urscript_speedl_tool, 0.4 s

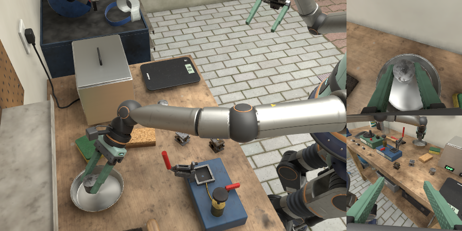R 294 560 947, -50 46 -73, -81 4 58, 80. L -229 746 449, -51 72 -47, -68 1 74, 39. Camera 830, 0 73 69, 100 0 0

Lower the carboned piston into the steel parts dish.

speedl(in_tool([0.000, 0.000, 0.000, 0.00, 0.00, 0.00]), a=5) # right
rq_move(0) # right
speedl(in_tool([-0.019, 0.009, 0.029, 0.00, 0.00, 0.00]), a=5) # left
rq_move(166) # left
